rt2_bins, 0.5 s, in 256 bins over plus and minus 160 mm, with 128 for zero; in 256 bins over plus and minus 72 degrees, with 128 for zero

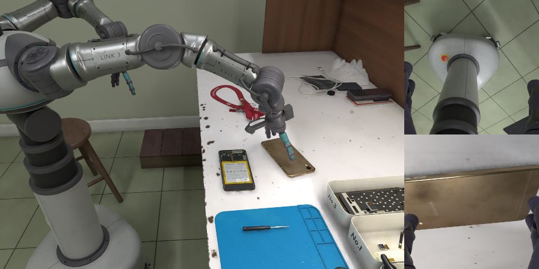R 347 -555 785, 29 -13 -95, 49 87 3, 83, tips 0 -48 96, 8 47 97, -8 47 97. L 275 -25 802, 0 0 -100, 0 -100 0, 83, tips 0 50 96, 8 -49 97, -8 -49 97. Camera -197 -819 1208, 60 58 -56, 68 -73 -3

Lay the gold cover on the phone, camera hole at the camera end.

0 127 138 110 130 132 133 0 128 128 128 128 128 128 128 128 128 128 128 128 128 128 128 0 128 128 128 128 128 128 128 128 128
